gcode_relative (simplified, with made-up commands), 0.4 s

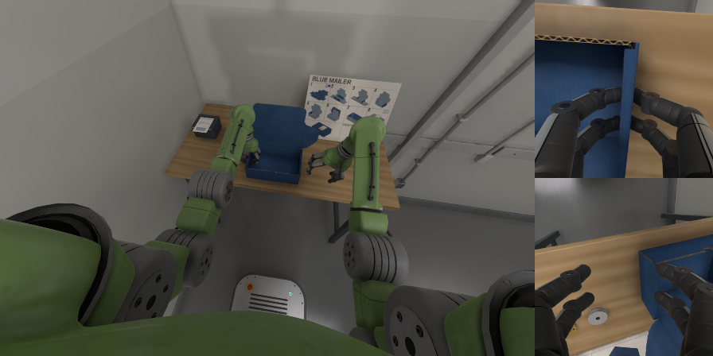R 533 -140 1010, 13 24 -96, 13 96 26, 72, tips 18 -44 147, 18 44 146, -18 44 146, -18 -45 146. L 630 167 914, 0 -4 -100, -1 100 -4, 2, tips 18 11 143, 18 -7 141, -18 -8 141, -18 10 142. Base. Head 8 56. Camera 104 10 1574, 55 8 -83, 14 -99 0

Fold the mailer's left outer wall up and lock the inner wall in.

T1 G91 G1 X-0.6 Y-0.4 Z0.4 A0.0 B-0.1 C-0.1 S71.8
T2 G91 G1 X18.9 Y14.1 Z0.1 A0.2 B0.0 C-0.9 S0.4
T2 M100 (thumb) 0.0 1.0 0.7
T2 M100 (index) 0.0 -1.8 0.9
T2 M100 (middle) 0.0 -1.6 0.8
T2 M100 (ring) 0.0 1.9 2.0
